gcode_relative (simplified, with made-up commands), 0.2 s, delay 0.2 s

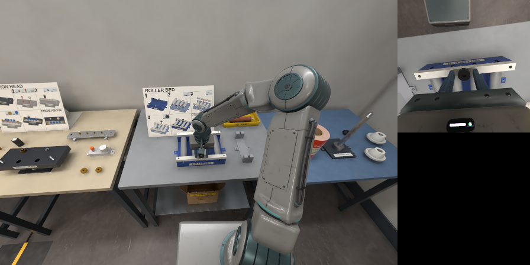R 476 132 86, 1 0 -100, -4 100 0, 44. Base. Camera 5 149 726, 70 0 -71, -1 -100 0

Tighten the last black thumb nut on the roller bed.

G91 G1 X-0.1 Y-0.3 Z-0.1 A0.0 B0.0 C-0.4 S3.6
